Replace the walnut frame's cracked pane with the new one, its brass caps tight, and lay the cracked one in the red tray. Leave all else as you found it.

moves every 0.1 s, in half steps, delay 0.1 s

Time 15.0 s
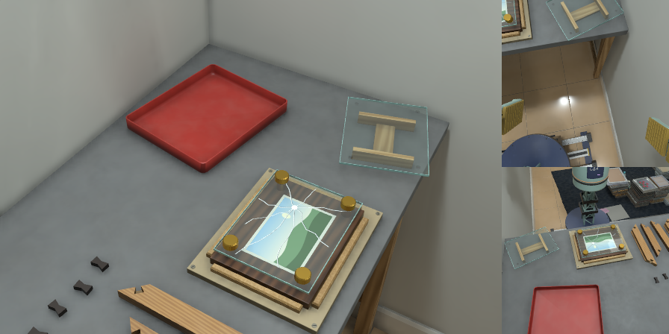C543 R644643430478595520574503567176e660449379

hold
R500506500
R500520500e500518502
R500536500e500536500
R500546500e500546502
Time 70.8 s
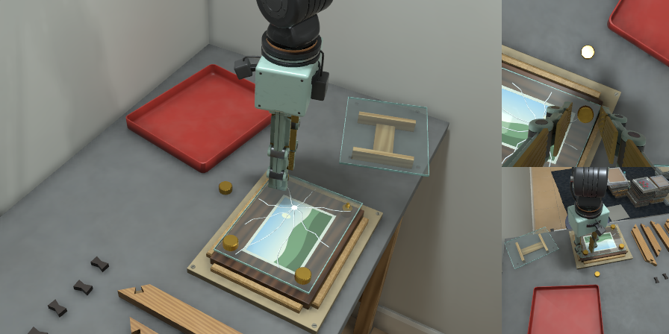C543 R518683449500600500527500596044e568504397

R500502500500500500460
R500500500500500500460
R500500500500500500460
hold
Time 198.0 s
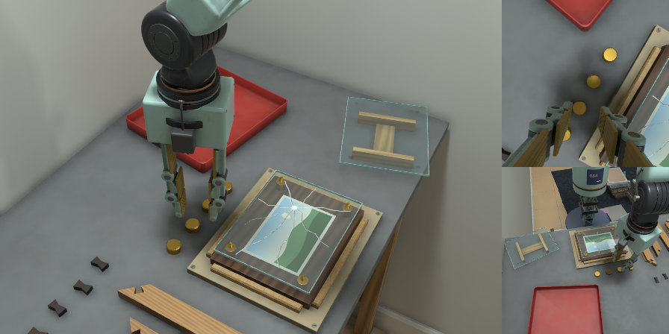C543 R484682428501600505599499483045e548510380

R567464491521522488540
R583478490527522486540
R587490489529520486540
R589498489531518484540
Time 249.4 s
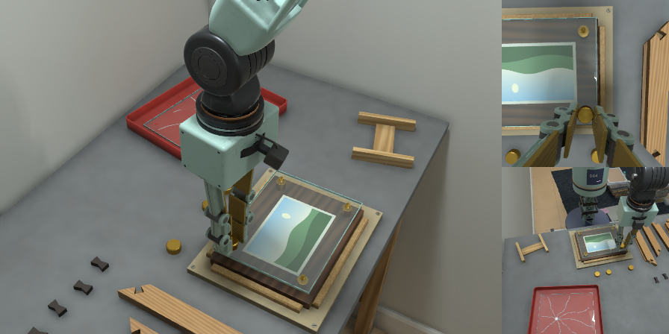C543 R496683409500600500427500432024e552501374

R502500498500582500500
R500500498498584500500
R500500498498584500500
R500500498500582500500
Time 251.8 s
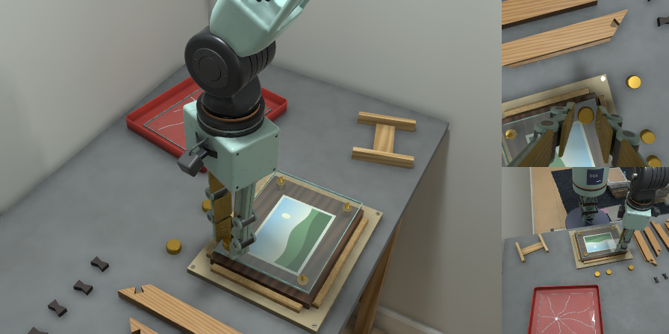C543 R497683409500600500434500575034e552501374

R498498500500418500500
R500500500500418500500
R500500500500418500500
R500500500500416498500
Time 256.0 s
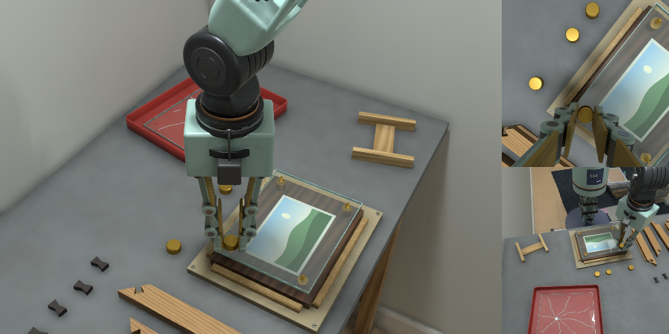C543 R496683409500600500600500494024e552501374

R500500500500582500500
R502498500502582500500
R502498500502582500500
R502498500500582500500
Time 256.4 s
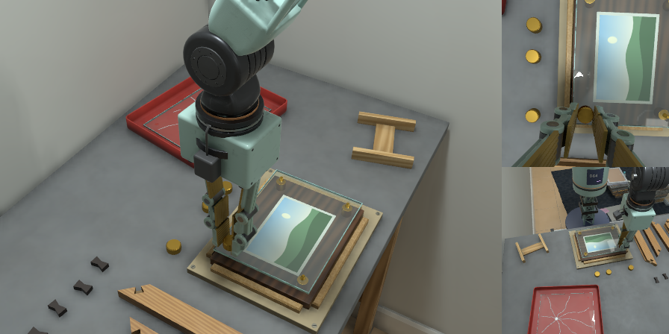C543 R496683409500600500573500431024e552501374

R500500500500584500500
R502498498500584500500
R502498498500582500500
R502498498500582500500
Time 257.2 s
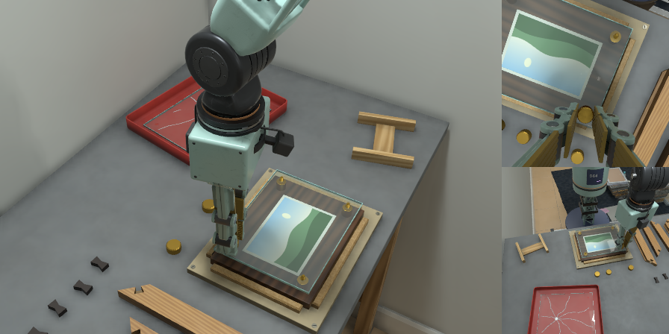C543 R496683409500600500458500409024e552501374

R500498498500582498500
R500498498500582500500
R502498498500582500500
R502498498500584500500
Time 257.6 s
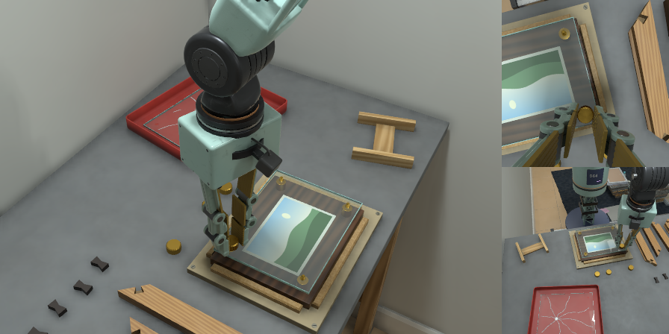C543 R496683409500600501413500451024e552501374

R500498498498584500500
R500498498498582500500
R500498498500582500500
R500498498500584500500
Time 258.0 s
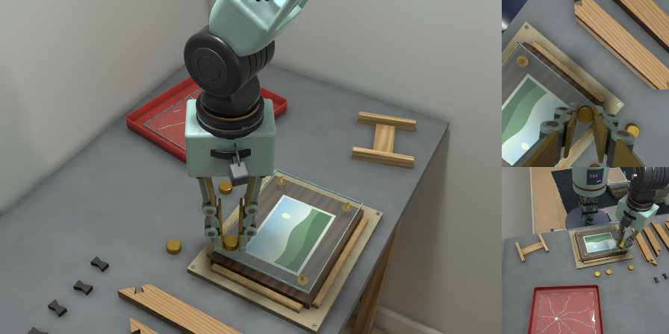C543 R496683409500600500400500503024e552501374

R500498498500582500500
R500498498498582502500
R500498498500584502500
R500498498500584500500
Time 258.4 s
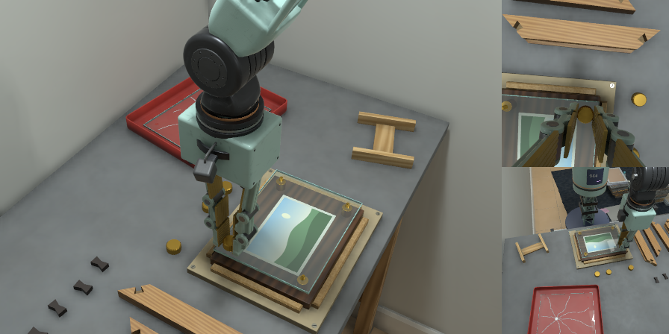C543 R496683409500600500420500560024e552501374

R500498498500584498500
R500498498500586500500
R500498498500580502500
R500498498500550500500
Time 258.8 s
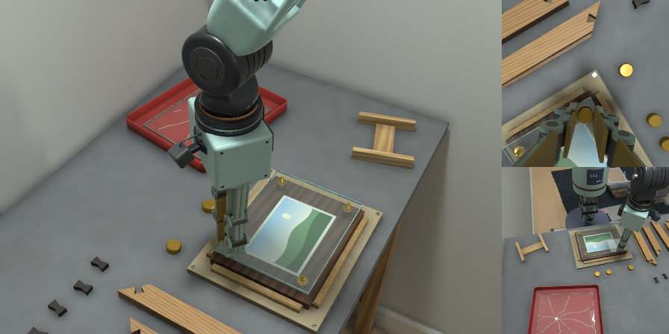C543 R496683409500600500478500598024e552501374

hold
hold
hold
R502498500500516500500
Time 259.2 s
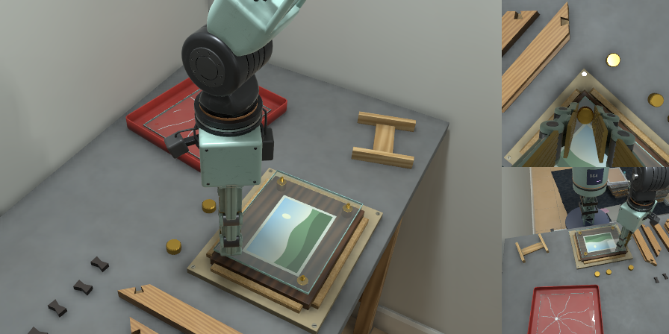C543 R496683409501600500492500600024e552501374

R502498500500528500500
R500498498500522500500
R500500498
hold
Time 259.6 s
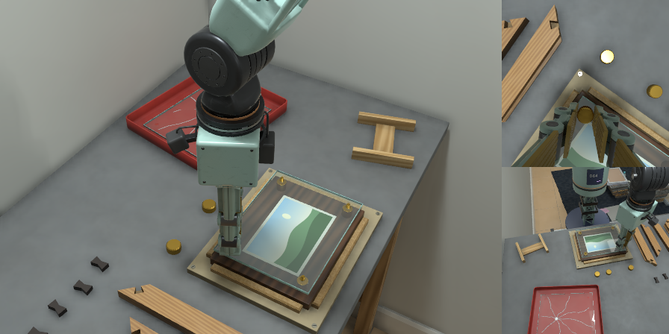C543 R496683409500600500505500600025e552501374

hold
R500498500500500500519
hold
hold
hold
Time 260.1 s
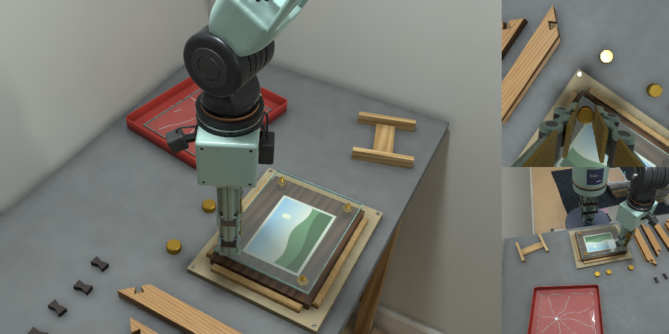C543 R496683409500600500505500600038e552501373

hold
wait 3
R500500500500496500500
R500498500500490500500
R500492500500476500500
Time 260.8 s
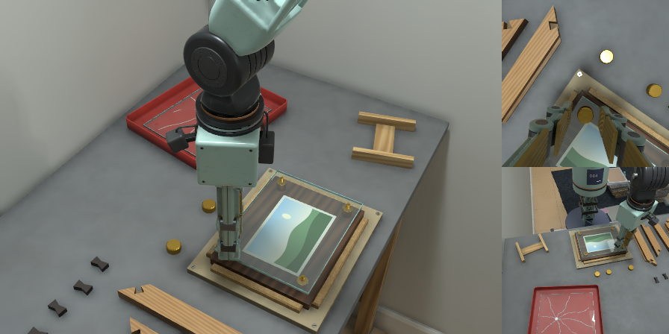C543 R496683409500600500503500600044e552501373

R500486500500458500500
R498480500500442500500
R496480502500430500500
R488482503498424500500
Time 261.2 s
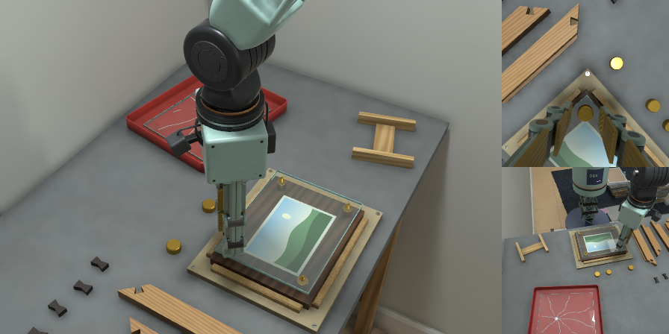C543 R496680409500600500469500595044e554499372

R479486506498422500500
R469490510500422500500
R461494511500422500500
R457498513500422500500
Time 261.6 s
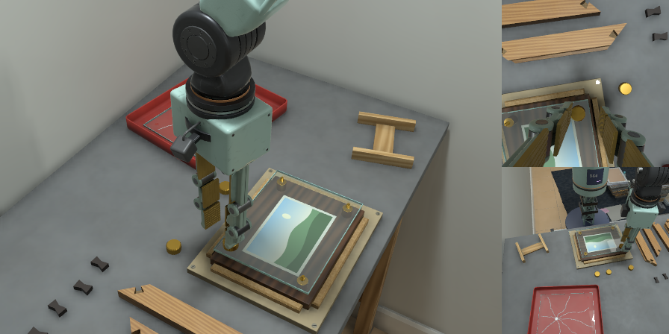C543 R492677411500600500426500568044e553499372

R455500513500422500500
R455502513500424500500
R457506513500424502500
R463516511500422502500
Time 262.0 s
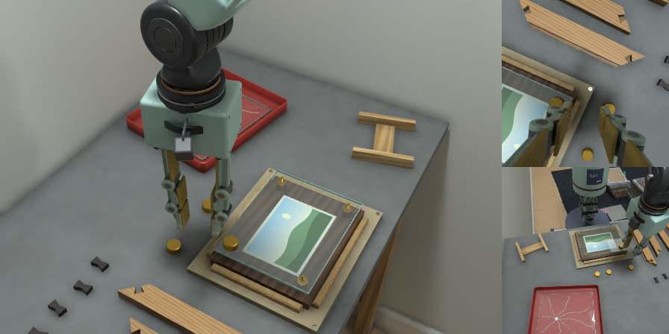C543 R483677413501600500401501516044e549504373

R469520508500422502500
R475528506502422502500
R481534507502422502500
R486532505500424504500
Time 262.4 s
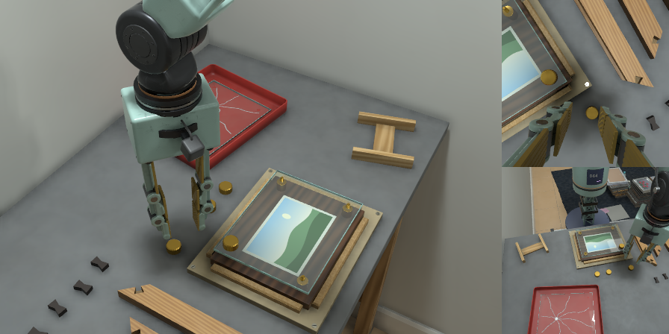C543 R476682415502600500412501452044e543512375

R484534505500428502500
R488528505500442502500
R492520501500456502500
R496512502502474502500
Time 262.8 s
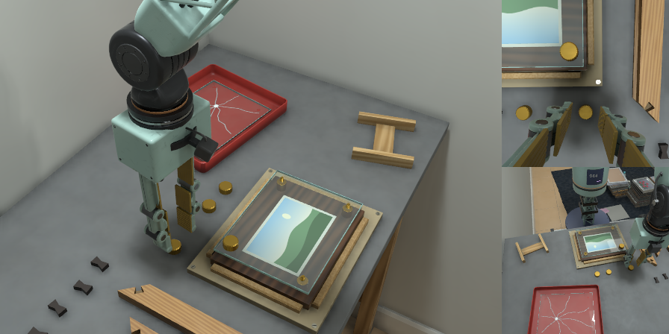C543 R473688416501600499445500416044e540517377

R496504502502488502500
hold
hold
hold
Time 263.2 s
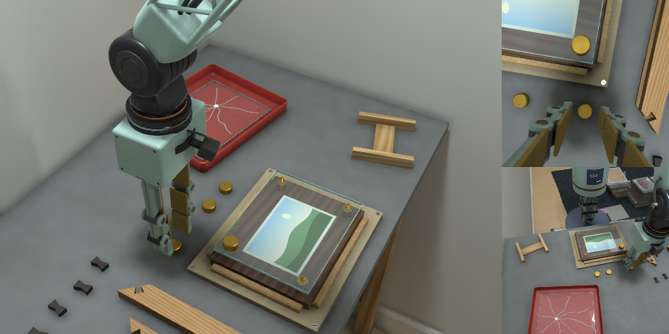C543 R472689417500600500453500412044e540517377

R500500500500500500500
hold
R500504500
R500508500
R500514500
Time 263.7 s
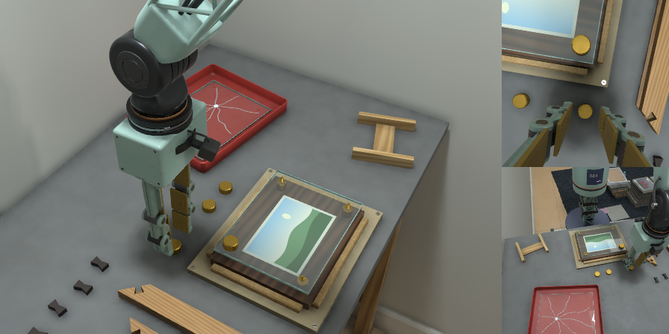C543 R472690417500600500453500412044e540517377

R500520500
R500522500
R500522500
R500514500
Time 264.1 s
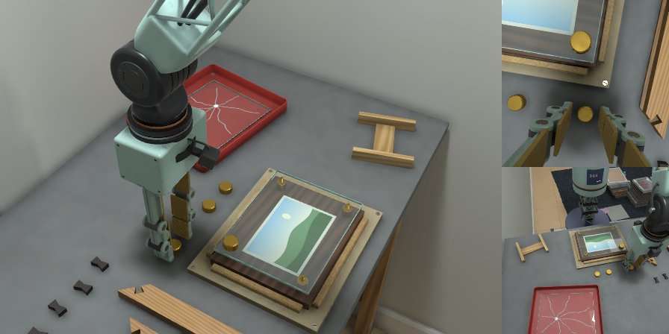C543 R472694417500600500453500412044e538520378

R500506500500500500460
R500500500500500500460
R500500500500500500460
R500500500500500500460
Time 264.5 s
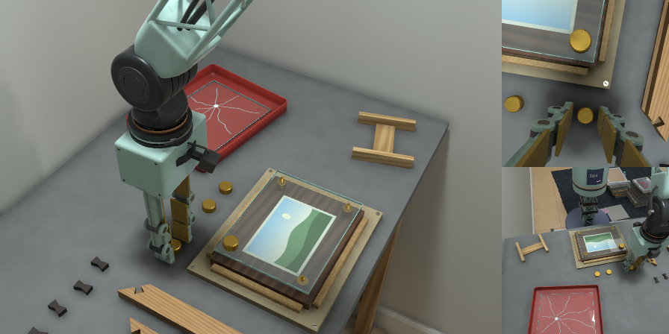C543 R472695417501600500453500412035e537521378

R500500500
hold
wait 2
R500498500500496500500
R500494500500490500500
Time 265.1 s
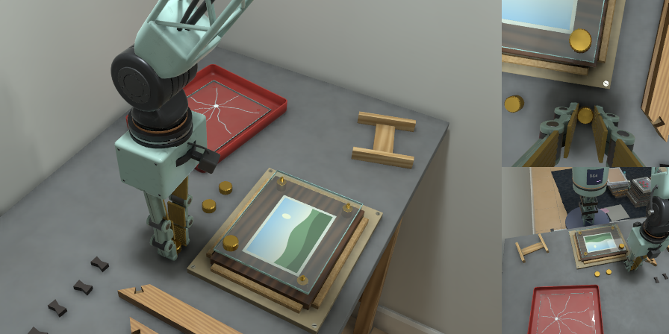C543 R472695417501600500453500412024e537521378

R500484500500476500500
R502474498500458500500
R506464496500442500500
R512454495500430500500
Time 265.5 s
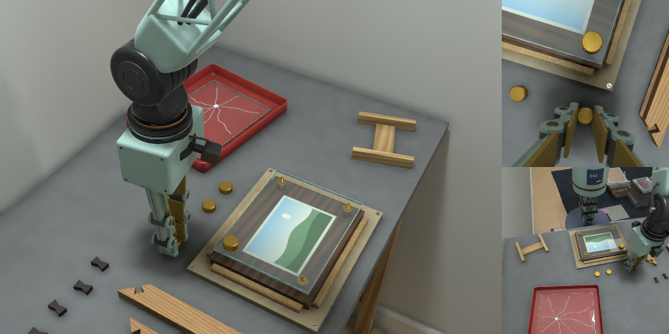C543 R472691416500600500475500403024e540517377

R519446491498426500500
R525446490498424498500
R535456487498422498500
R546466481500422498500
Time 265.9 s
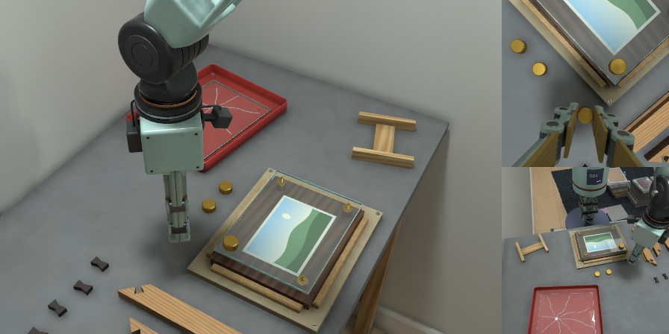C543 R477681415500600500531500405024e546507373

R558478474500424498500
R567488469498424498500
R573496467498422496500
R575498468498422496500
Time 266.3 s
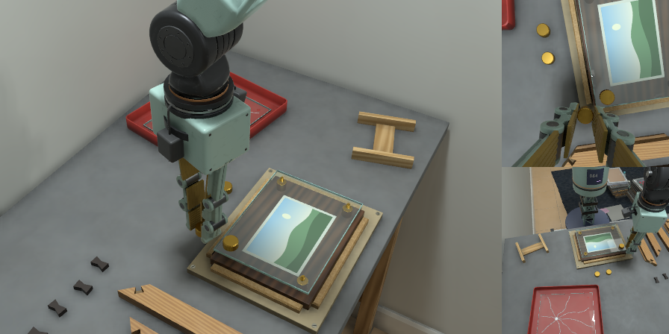C543 R487677410499600501573501432024e552500371

R577500468498422498500
R577500468498422498500
R577500466498422496500
R575500466498424496500
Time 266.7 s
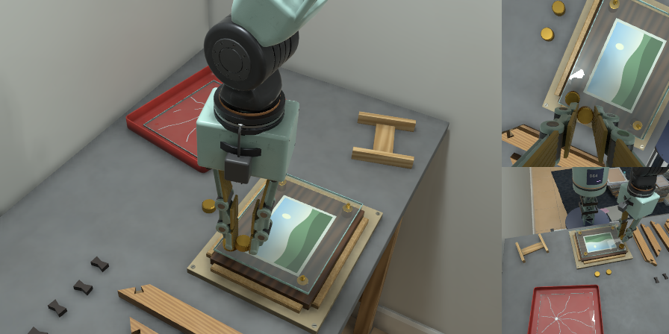C543 R504677403498600501599502484024e559492369

R573502469498426496500
R566502473498428496500
R552508478498440496500
R537512483498454498500
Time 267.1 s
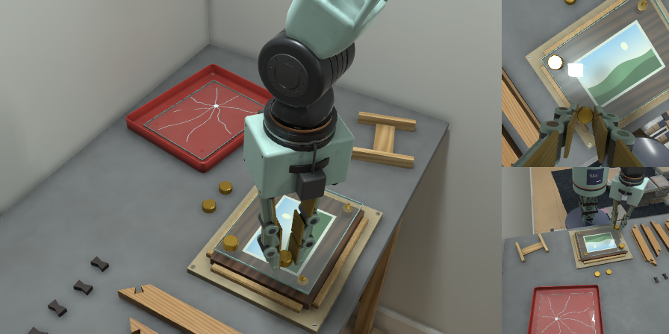C543 R520677395499600500590501544024e565486367

R521514492498472498500
R510512497500486498500
R502508498
hold
